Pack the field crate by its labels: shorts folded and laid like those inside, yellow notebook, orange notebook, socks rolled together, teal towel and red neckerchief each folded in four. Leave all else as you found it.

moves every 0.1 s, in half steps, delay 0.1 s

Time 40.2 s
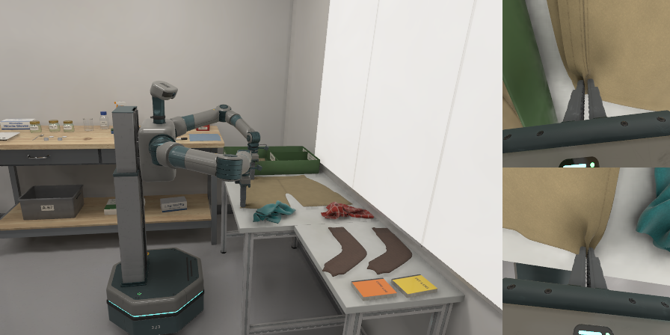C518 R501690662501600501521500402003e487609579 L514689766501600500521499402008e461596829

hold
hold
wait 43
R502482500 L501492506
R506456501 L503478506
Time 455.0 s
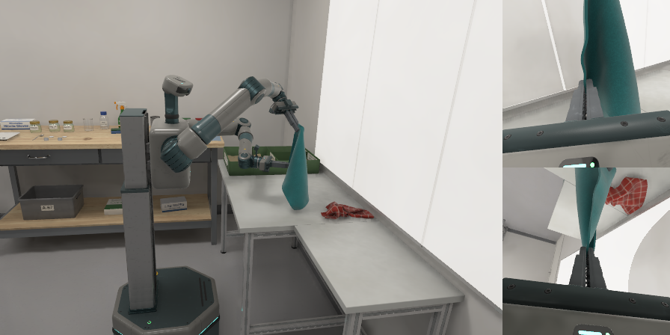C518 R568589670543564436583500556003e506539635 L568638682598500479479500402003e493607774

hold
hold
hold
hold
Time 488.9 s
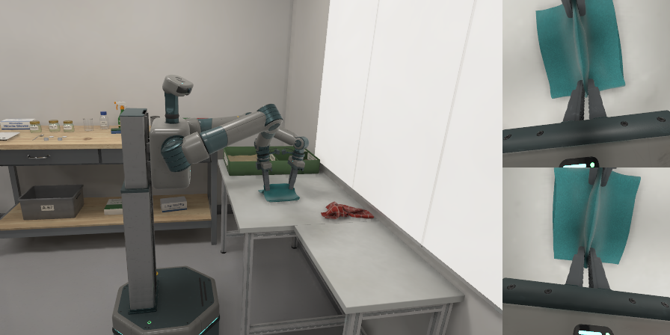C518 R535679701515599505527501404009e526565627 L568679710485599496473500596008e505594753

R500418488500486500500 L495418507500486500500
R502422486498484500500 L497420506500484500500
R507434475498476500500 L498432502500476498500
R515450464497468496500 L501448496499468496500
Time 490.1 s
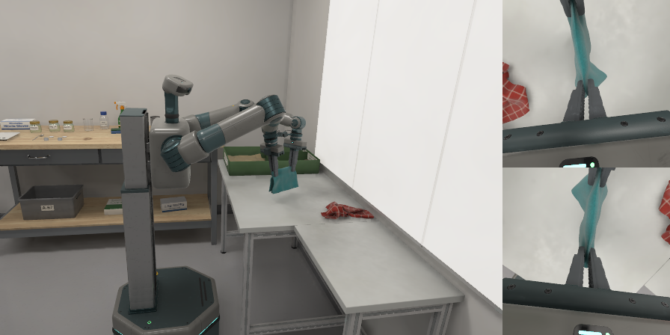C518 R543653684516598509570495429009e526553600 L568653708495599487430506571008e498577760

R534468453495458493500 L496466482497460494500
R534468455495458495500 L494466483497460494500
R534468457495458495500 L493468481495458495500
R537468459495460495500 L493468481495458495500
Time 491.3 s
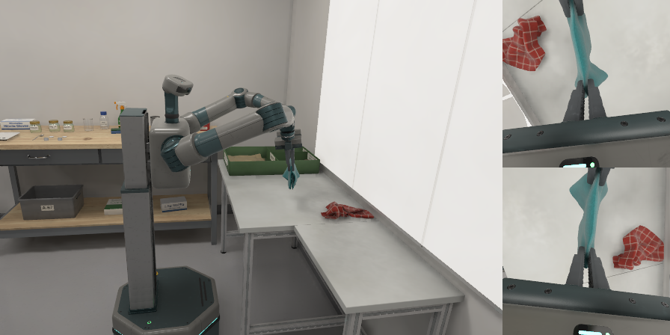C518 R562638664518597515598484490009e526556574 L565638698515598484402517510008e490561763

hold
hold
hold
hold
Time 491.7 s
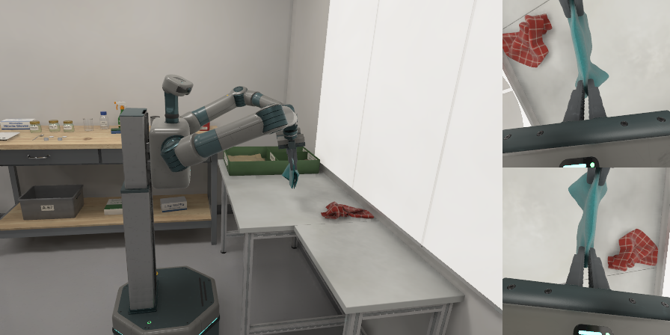C518 R564637663517597516598483496009e526557572 L565636697517597484402517503008e490560763

hold
hold
hold
hold
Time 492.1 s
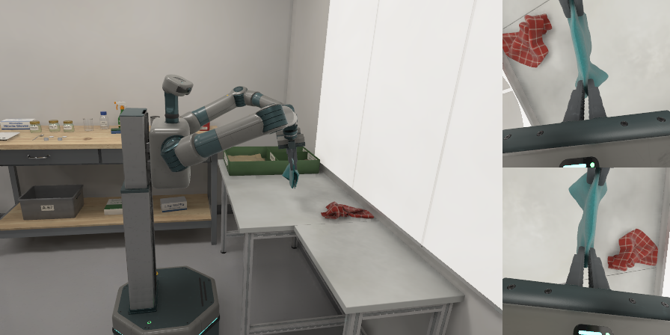C518 R564637663517597516598483496009e526557572 L565636697517597484402517503008e490560763

hold
hold
hold
hold
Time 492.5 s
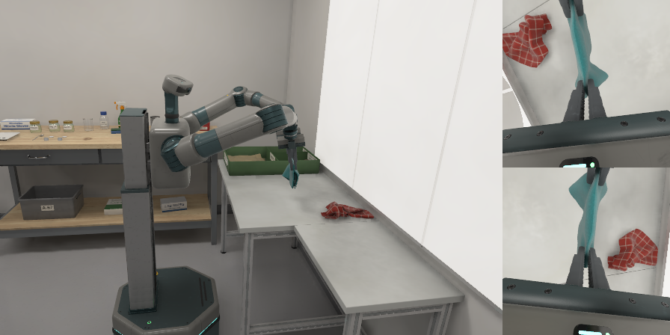C518 R564637663517597516598483496009e526557572 L565636697517597484402517503008e490560763

hold
hold
hold
hold
B501502500
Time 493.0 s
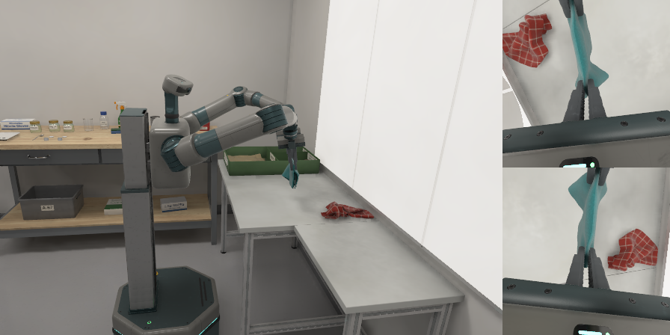C518 R564637663517597516598483496009e526557572 L565636697516597484402517503008e490560763

B502507502
L498498502 B505515504
B509524507
B512533509
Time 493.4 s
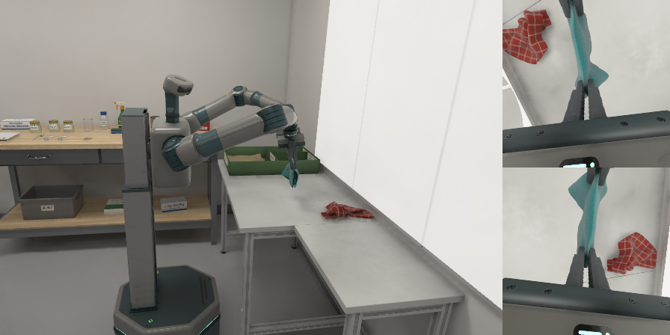C518 R565636670517597516598483497009e527557580 L565636704517597485402517502008e489560770

B514541512
B516548513
B518554515
B519559516
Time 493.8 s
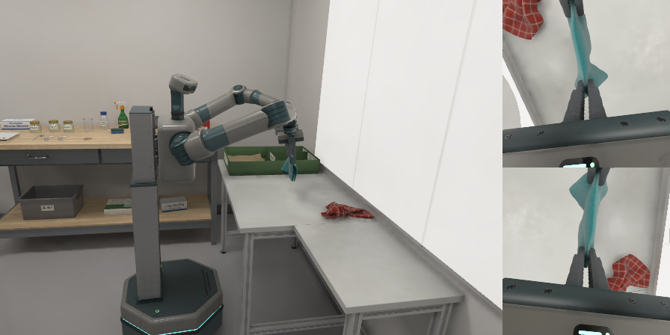C518 R566637697517597517599483501009e532557606 L565636732517597485402517498008e487560794

B521562518
B522565518
B522567519
B522567519
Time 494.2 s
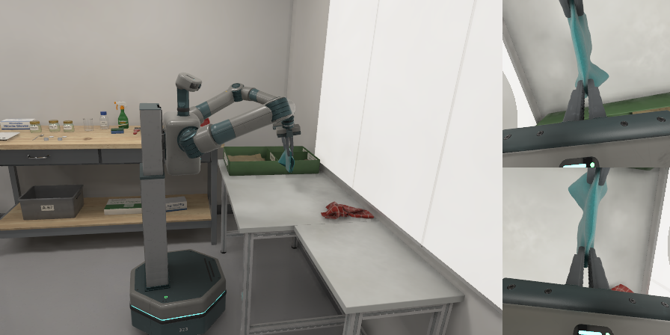C518 R566637730516597517598483506009e536557632 L564636764518597486402517494008e483560819

B522566519
B522564518
B521561517
B519557516
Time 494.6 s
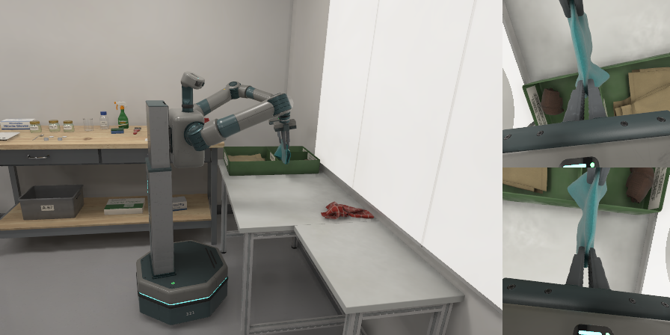C518 R565637769515597518598483511009e540557669 L560636803519597487402517489008e477560853

B517551514
B515544512
B513537511
B510529509
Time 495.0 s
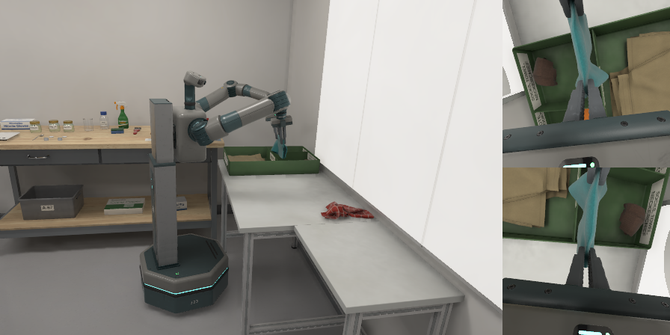C518 R562637797514597518597483515009e542557698 L556636831519597487403517484008e470560879

B507521506
B504512503
hold
hold
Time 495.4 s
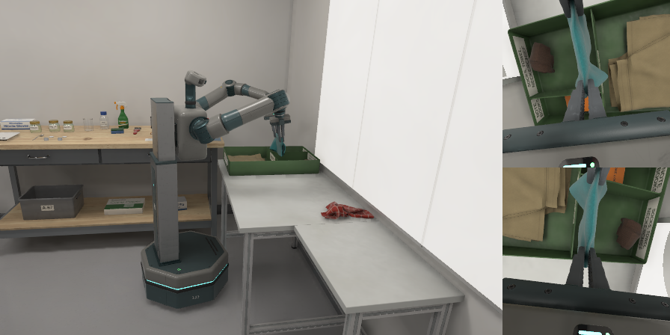C518 R561637808514597519597483516009e542557711 L555636842520597488403517483008e467560890

hold
hold
hold
hold
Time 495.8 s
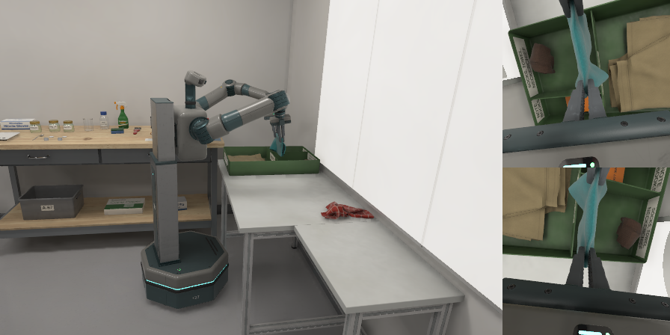C518 R561637807514597519597483516009e542557711 L555636841519597488403517483008e467560890

hold
L498498498500498500500
Le503496494
hold
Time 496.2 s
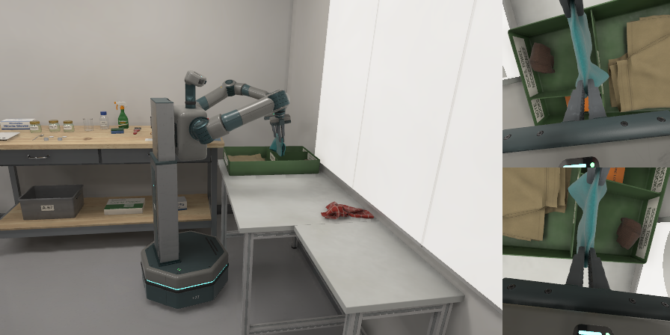C518 R561637807514597519597483516009e542557711 L555636841519597488403517483008e467560890

hold
hold
hold
R500500500500498498500 L500500500500498498500
R513506504503498490500 L513506506503498490500
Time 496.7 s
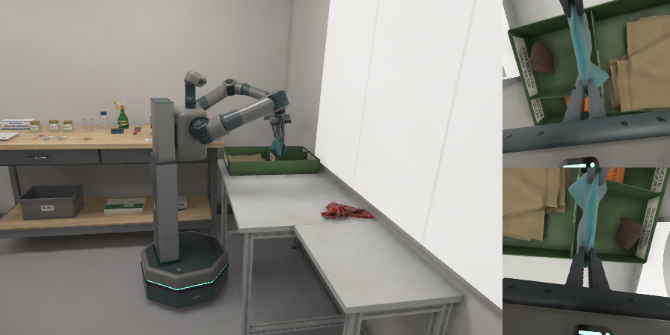C518 R561637807514597519597483516009e542557711 L555637841519597488403517483008e467559890

R528512510503498479500 L528512512503498479500
R539516517504498471500 L537518517506498471500
R543518518505498467500 L543520520505498467500
R545520518505498465500 L543520520505498465500
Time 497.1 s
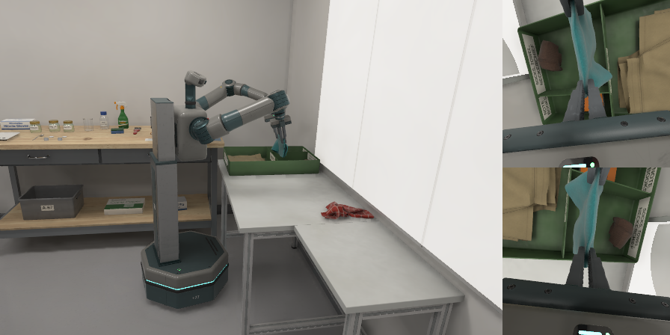C518 R566639809524595520595473516009e542557712 L560639843530595490406528483008e466559891

R545520518507498465500e499498522 L545520520505500465500e494512513
R547518518507498465500 L545520520507500465500
R545520518507498465500 L543520520507500467500
R542532514505498467500 L541532517507500467500
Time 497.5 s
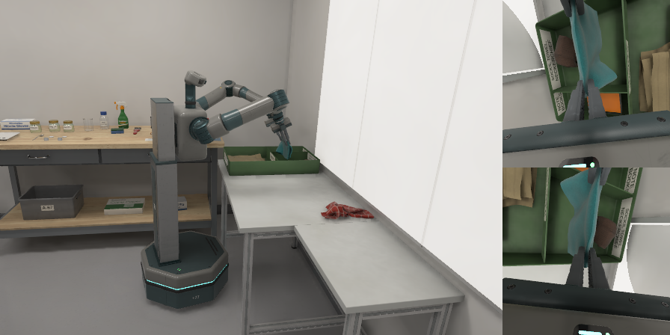C518 R574643812541588524588455516009e542557715 L567643846547588493413546484008e465561894

R540546513506500469500 L538548513506500471500
R540558509506500471500 L538558511506500471500
R539562507506500471500 L538562509506500473500
R539564507506500471500 L537562507506500471500
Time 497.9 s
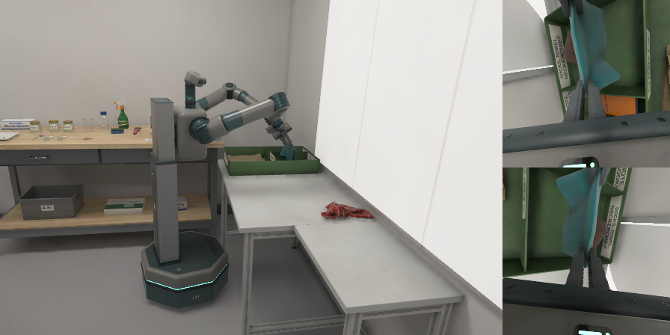C518 R581651814555579526579441515009e543561719 L574651849561579496421560485008e466565895

R535560505506500473500e518558530 L535560507504500473500
R523556503503500479500 L523556505503500479500
R510548501502500488500 L510548503
R502542498 L502542500
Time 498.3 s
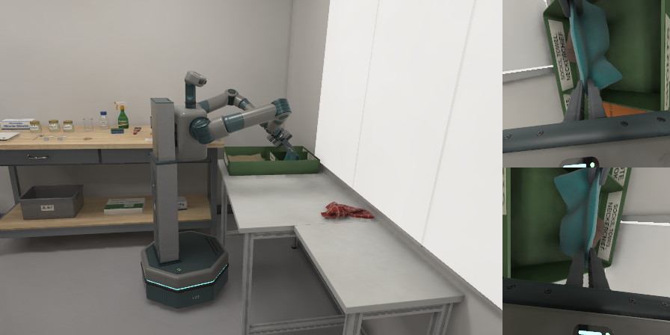C518 R586661815564571528571431514009e547569722 L580661850570571497429569487008e469577897

R495538497 L496538499
R483532494500500500500 L483532496500500500500
R471524492501500504500 L471524494501500504500
R462518491499500506500 L461518493499500506500e495500505
